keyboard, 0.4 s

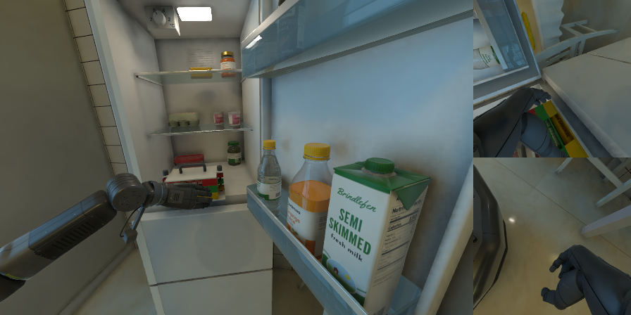R 350 1047 -142, -13 91 -40, 29 42 86, 20, tips 15 23 124, 15 71 125, 6 43 74, -10 40 66, -22 39 59. L -175 304 510, -5 48 87, -98 -17 4, 96, tips 15 17 121, 21 -110 122, 4 -111 123, -12 -112 119, -28 -109 99. Base. Head 19 9. Camera 1316, -1 29 96, 100 5 0

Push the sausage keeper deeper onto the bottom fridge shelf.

L> d1 f4 k1 q2 l7
